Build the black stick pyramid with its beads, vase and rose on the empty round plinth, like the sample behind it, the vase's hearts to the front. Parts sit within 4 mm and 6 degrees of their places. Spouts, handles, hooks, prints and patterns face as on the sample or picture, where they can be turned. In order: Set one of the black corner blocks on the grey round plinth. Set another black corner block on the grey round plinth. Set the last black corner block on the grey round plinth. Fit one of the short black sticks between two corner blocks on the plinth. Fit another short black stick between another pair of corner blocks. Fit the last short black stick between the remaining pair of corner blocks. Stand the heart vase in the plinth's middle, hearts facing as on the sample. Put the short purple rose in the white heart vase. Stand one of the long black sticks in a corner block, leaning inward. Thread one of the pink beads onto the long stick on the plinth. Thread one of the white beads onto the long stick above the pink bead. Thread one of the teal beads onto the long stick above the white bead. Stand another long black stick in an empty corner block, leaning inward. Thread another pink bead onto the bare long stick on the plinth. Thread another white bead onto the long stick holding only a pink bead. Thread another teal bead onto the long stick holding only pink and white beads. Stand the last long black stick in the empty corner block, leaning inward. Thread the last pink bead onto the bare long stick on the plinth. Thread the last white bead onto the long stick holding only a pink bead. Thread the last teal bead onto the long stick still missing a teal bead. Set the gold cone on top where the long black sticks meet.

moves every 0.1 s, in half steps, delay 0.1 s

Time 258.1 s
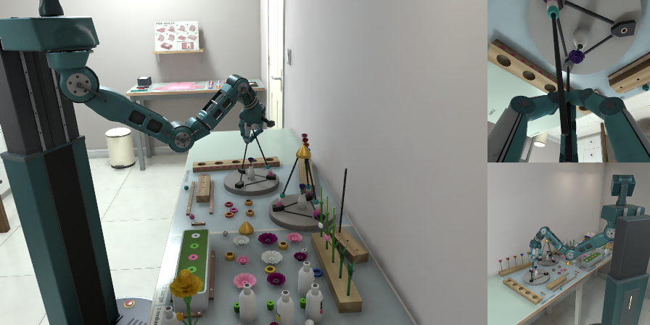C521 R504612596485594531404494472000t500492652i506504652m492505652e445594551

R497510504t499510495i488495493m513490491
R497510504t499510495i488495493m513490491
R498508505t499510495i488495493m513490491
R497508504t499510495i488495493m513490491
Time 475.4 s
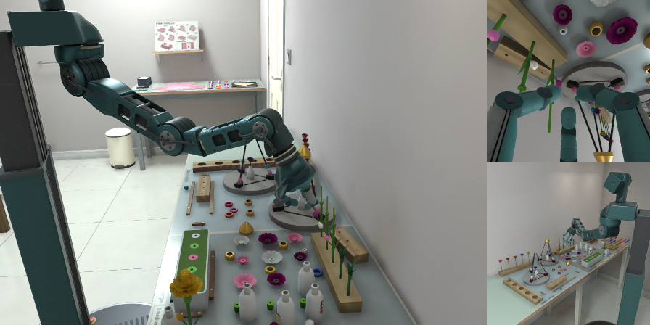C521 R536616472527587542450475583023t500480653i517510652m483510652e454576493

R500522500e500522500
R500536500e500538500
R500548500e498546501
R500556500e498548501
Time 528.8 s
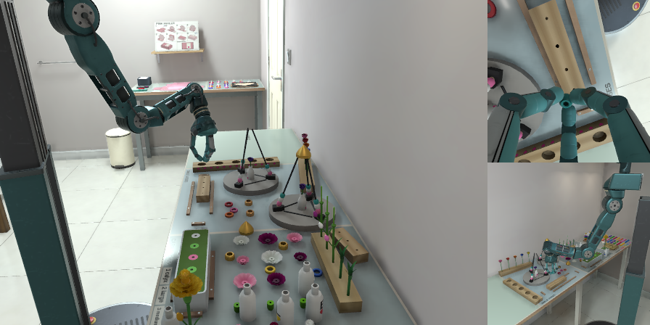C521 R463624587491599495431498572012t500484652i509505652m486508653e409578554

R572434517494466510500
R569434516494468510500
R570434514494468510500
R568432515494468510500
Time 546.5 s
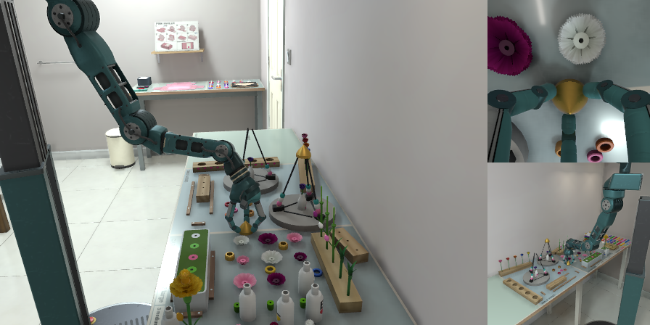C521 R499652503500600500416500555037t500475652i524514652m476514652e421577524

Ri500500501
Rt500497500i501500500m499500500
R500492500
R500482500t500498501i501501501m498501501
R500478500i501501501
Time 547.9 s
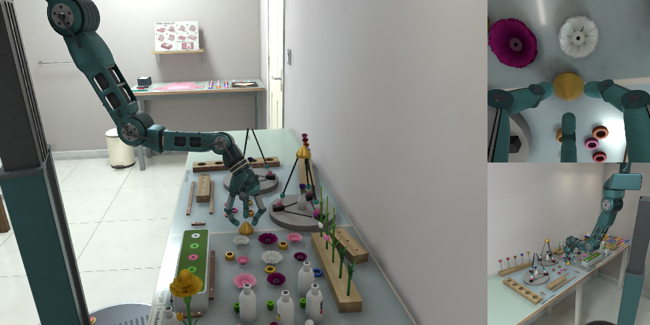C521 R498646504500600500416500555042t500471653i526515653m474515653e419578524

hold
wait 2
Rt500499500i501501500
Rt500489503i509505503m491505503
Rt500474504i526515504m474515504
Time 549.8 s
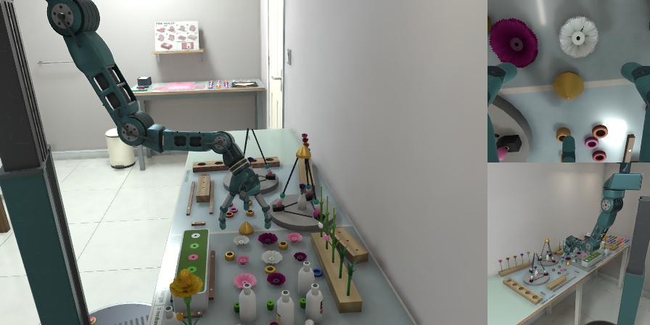C521 R498646503500600500416500555130t500427653i564537653m436537653e419578524

Rt500505500i491495500m509495500
Rt500505500i491495500m509495500
Rt500506500i491495500m509495500
Rt500507500i491495500m510494500
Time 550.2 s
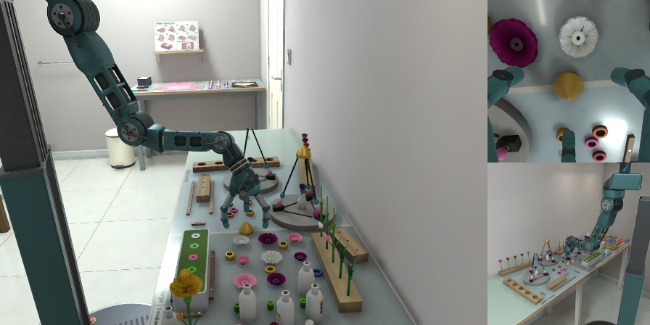C521 R498646503500600500416500555109t500434653i554531653m447531653e419578524

Rt500508500i491495500m510494500
Rt500508500i490495500m510494500
Rt500508500i490494498m510494496
Rt500508500i490494494m510494492
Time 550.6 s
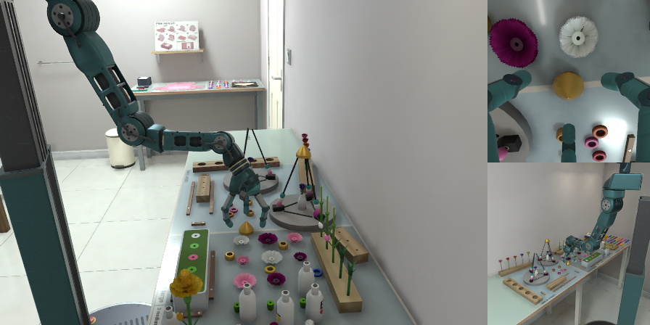C521 R498646503500600500416500555086t500444653i543525653m458524653e419578524

Rt500508500i490494489m510494488
Rt500510498i490494486m506497492
Rt500512492i496498493m504498493
Rt500512489i497498494m503498495
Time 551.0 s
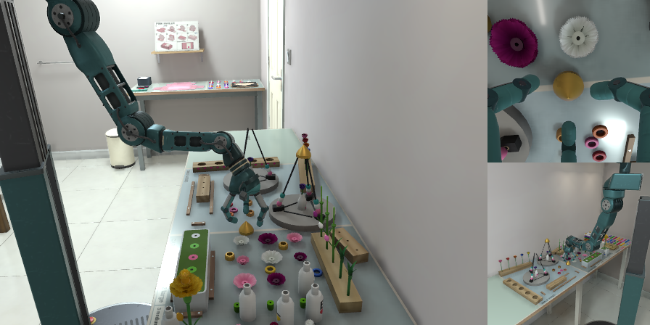C521 R498646503500600500416500555060t500455652i530517640m469518642e419578524

Rt500511486
Rt500509496i493496495m506497497
Rt500496504i500500499m500500499
Rt500498502
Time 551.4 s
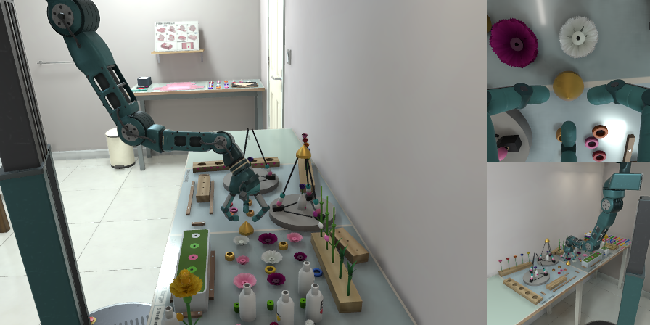C521 R498646503500600500416500555044t500468640i526515636m474515637e419578524

Rt500500495
Rt500503494
hold
Rt500501498
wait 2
R500506500500496500500
R500514500500490500500
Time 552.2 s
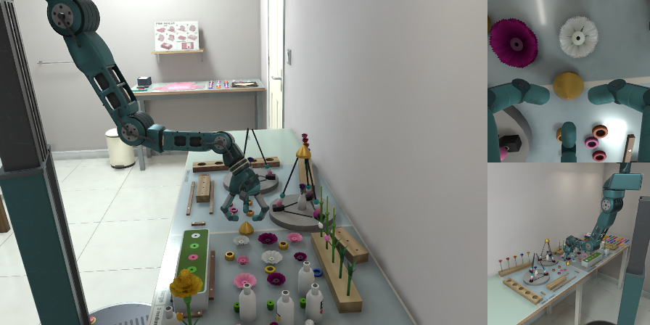C521 R498646503500600500416500555048t500468636i528516637m472516637e419578524

R500518500500486500500
R500518500500486500500
R499520498500486500500
R500520500500484500500
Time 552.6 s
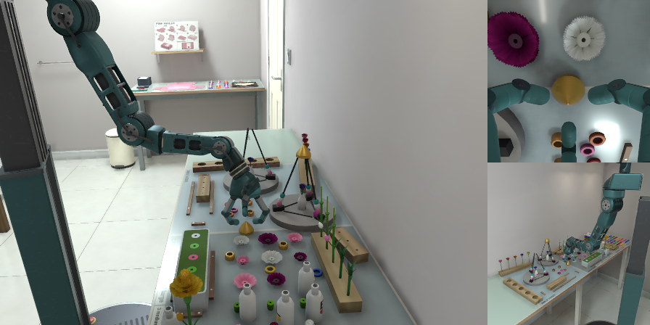C521 R498649503500600500412500547048t500468636i528516637m472516637e419578524

R500522500500486500500
R500522500500488500500
R500522500500492500500
R500518500
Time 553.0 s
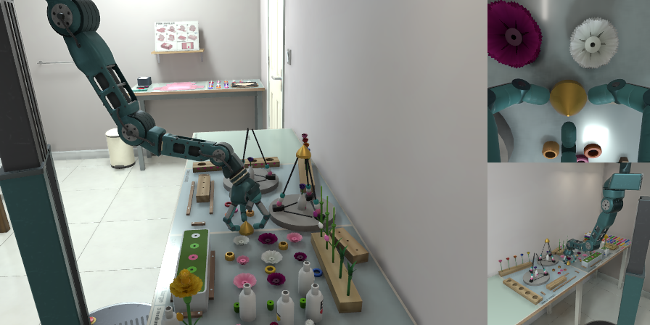C521 R498654503500600500407500538048t500468636i528516637m472516637e420577523

R498514501
R500508500
R500506500
R500504500
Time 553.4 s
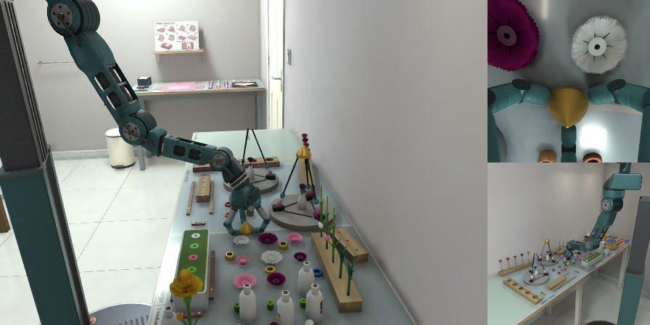C521 R498657503500600500407500536048t500468636i528516637m472516637e421577522

hold
hold
hold
R500500500
hold
R500502500
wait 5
Rt500501500i498499499m502499499
Rt500505499i492496497m508496497
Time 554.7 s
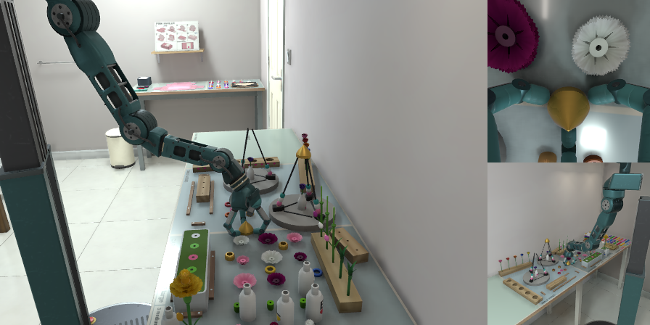C521 R498658503500600500407500536048t500468636i528516637m472516637e421577522

R500502500t500510496i486492492m514492492
Rt500510495i486492492m514492492
Rt500507497i490494495m510494495
Rt500504498i494496497m506496497
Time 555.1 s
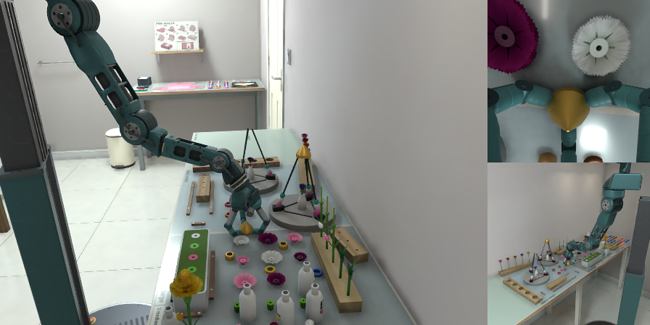C521 R498658503500600500407500536040t500471636i525514635m476514635e421577522

Rt500502499i496498499m504498499
Rt500501500i498499500m502499500
Rt500501500i499499500m501499500
Rt500499500i500499500m500499500
Ri501500500
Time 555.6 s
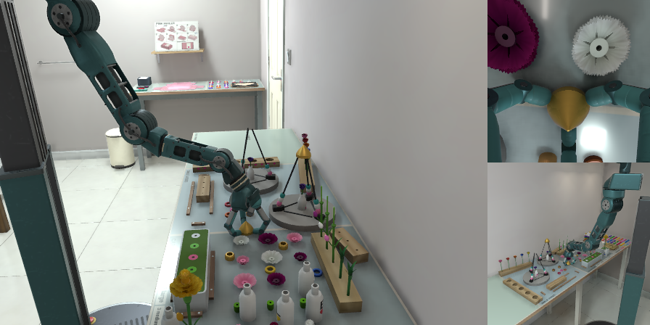C521 R498658503500600500407500536042t500470636i525515636m475515636e421577522

Rt500499500m499500500
Rt500501500
R500502500t500503499i496498498m503498498
Rt500506498i493496497m507496497
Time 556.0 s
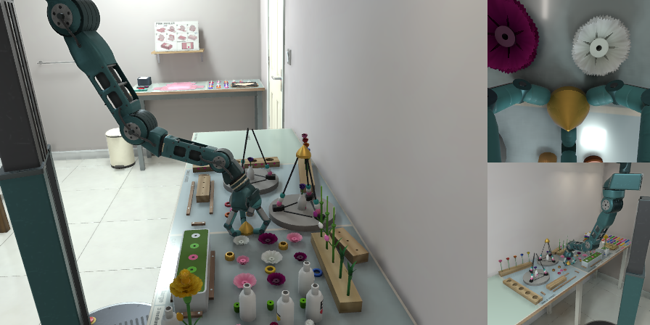C521 R498658503500600500407500536044t500469636i526515636m474515636e421577522

Rt500506498i491495496m508495496
Rt500504499i495497498m505497498
R498502501t500502499i498498499m502498499
Rt500501500i499499500m501499500
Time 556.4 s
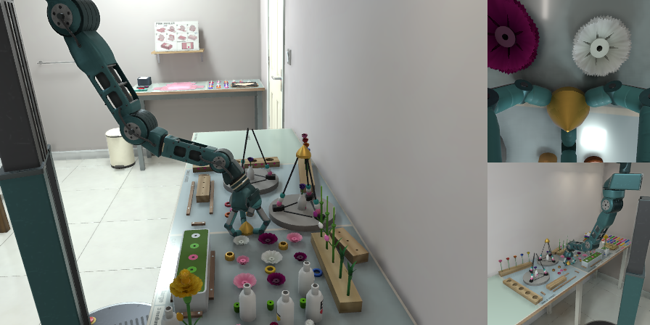C521 R498658503500600500407500536041t500470636i525514635m476514635e422577522

Rt500500501i500499500m500499500
R500500500t500499500i501500500m499500500
R500498500t500499500i501500500
R500496500m499500500
R502492499i499499500m500499500
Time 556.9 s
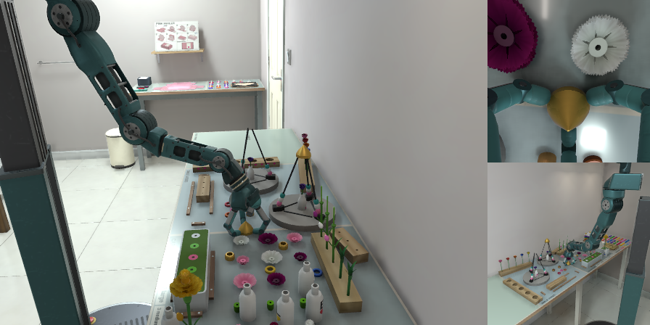C521 R498658503500600500407500536044t500469636i526515636m474515636e421577522

R502490499t500503499i496497498m504498498
R500492500t500506498i492495496m508495496
Rt500507497i491495495m509495495
R500498500t500505498i494496497m507496497
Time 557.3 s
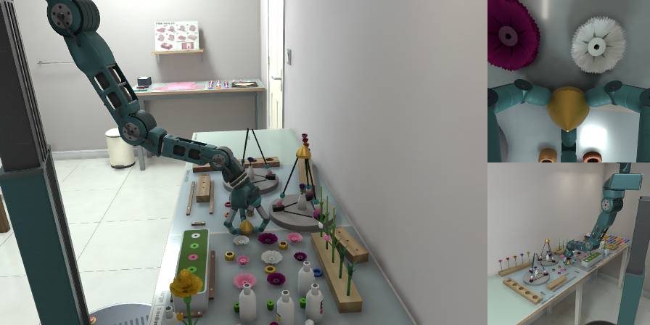C521 R498656503500600500407500537041t500470636i525514635m476514635e421577522

Rt500503499i496498499m504498499
Rt500501500i498499500m502499500
Ri499500500m501500500
R500494500t500499500i501500500m499500500
R500488500
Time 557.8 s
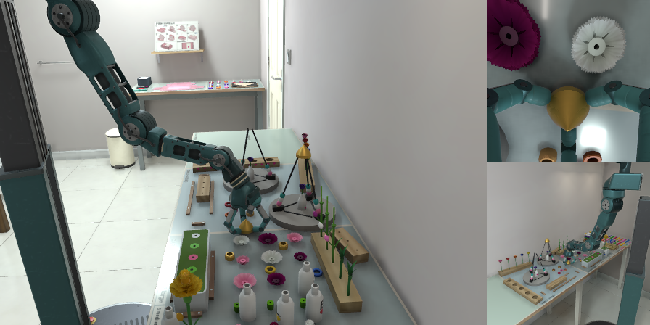C521 R498656503500600500407500536042t500470636i525514636m475514636e421577523

R500478500
R500468500t500501500
R502458512501500502500t500503499i496498498m504498498
R508444535502500503500t500506497i492496496m508496496
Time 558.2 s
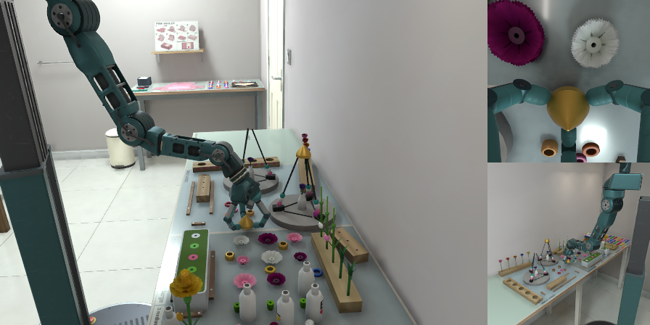C521 R498652503500600500407500536044t500469636i526515636m474515636e419578523

R513436559500500504500t500506497i491495496m509495496
R516438578500500504500t500504498i495497498m505497498
R516440590501502506500t500502499i497499499m502499499
R514440591t500501500i499499500m501499500
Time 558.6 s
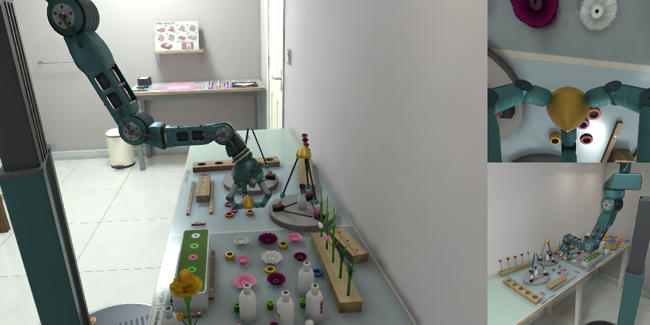C521 R501639515498600500407498536040t500470635i525514635m476514635e420578527

R511438590502500503500t500500501i499500500m500500501
R511438588502500503500i501500500
R511438588t500499500m499500500
R511438588501502502500i501500500
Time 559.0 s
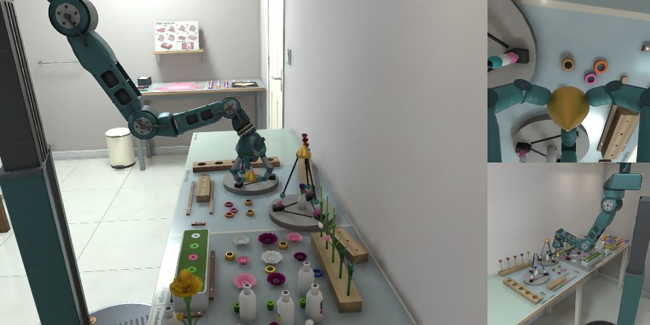C521 R503625535495600501407495537043t500469637i525515636m475515636e425575534

R508438587
R506436588502502499500t500501499i499499499m501499499
R506436588t500504498i495497498m505497498
R505436587502502499500t500507497i492495496m508495496
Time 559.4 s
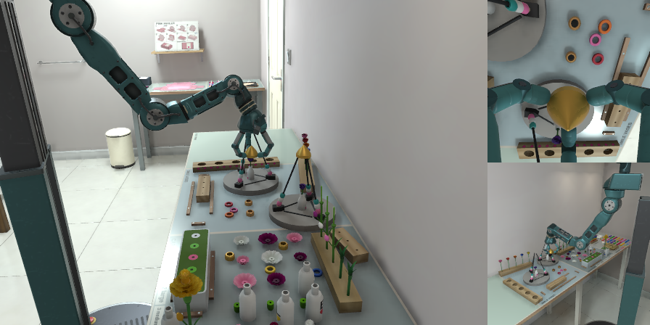C521 R505612554495600501408495539044t500469636i526515636m474515636e430571542

R503438590501502497500t500507497i491495495m510495495
R501442591501502497500t500504498i494497497m506497497
R502448593499502498500t500502499i497498499m503498499
R499456592498502497500t500501500i498499500m502499500
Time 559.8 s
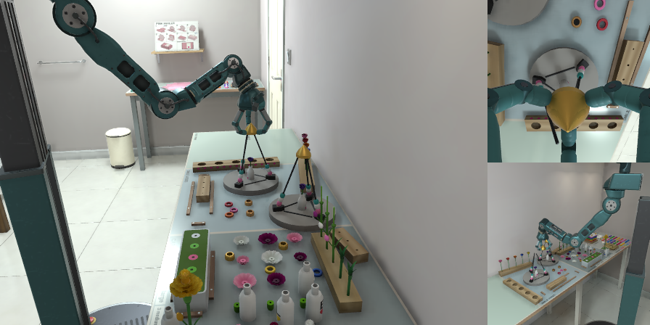C521 R506598574497600502408496540040t500471635i524514635m476514635e436565553

R497470580498502497500i499499500m501500500
R497492557498502497500t500500501i499500500
R497504531m500500499
R500502512i501500500
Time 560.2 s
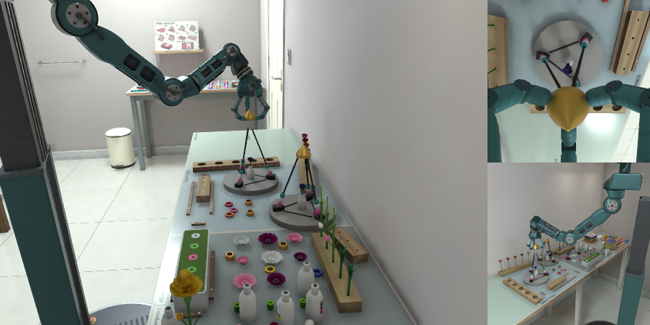C521 R505592591499600500409499541042t500470636i525515636m475514636e438558564

R501500502502500499500t500500499m499500500
hold
hold
R500514500497500499500i499499500m501499500
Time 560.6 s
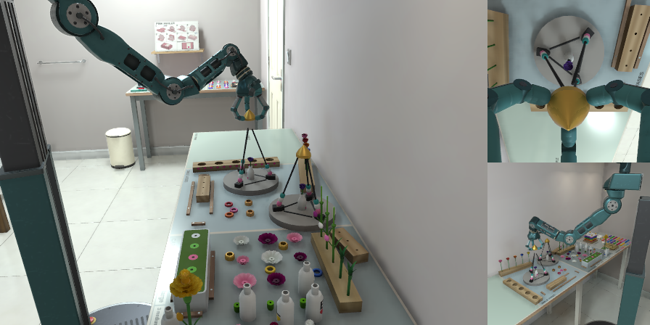C521 R505592592500600501409500542044t500469636i526515636m474515636e438558565

R500526500t500503499i496497498m504497498
R498534501496500500500t500506498i492495496m508495496
R498536501495500498500t500507497i491495495m509495495
R498532501t500504499i495497498m505497498
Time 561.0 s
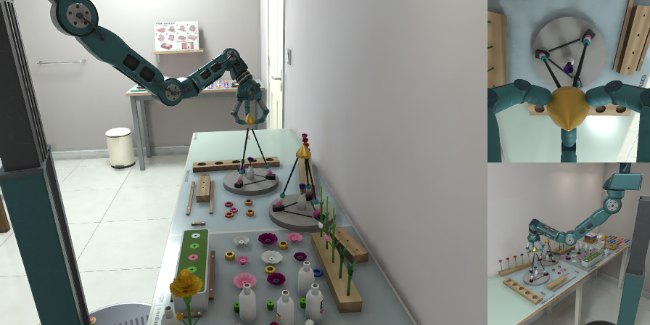C521 R505597592500600498409501542041t500470636i525514635m475514635e437558565

R500526500t500502499i497498499m503498499
R499526498t500501500i498499500m501499500
R499524498i499499500m501500500
R500516500t500500499i500499500m500500501
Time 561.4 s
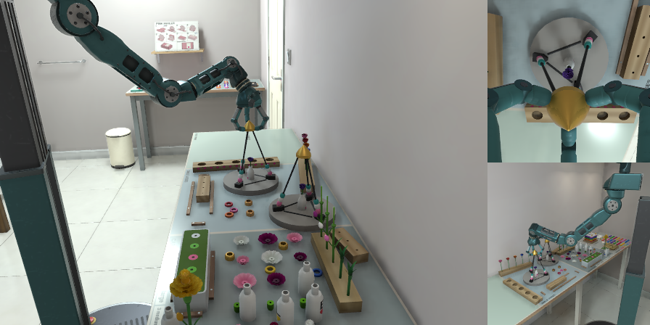C521 R505604592501600497409502542041t500470636i525514636m475514635e436560564

R502510499
R500506500t500499500i501500500
R500504500t500501500i499499499m501499499
Rt500503500i497498499m503498498
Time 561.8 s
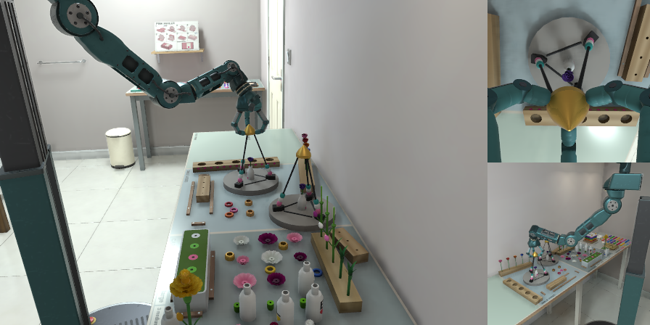C521 R505606592501600497409502542043t500469636i526515636m475515636e435560564

Rt500503499i496497498m504498498
Rt500503499m504497498
Rt500502499i498498499m503498499
Rt500501499i499499499m501499499
Rt500501500i499500500m501500500
Rt500499500i501500500m499500500
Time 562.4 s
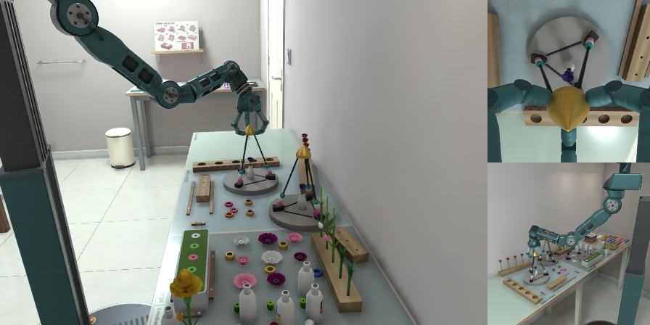C521 R505607592501600497409502542042t500470636i525515636m475514636e435560564

Rm499501500
Rt500498501i502501500m498501500
Rt500498502i502501502m498501501
Rt500496505i505503506m495503506
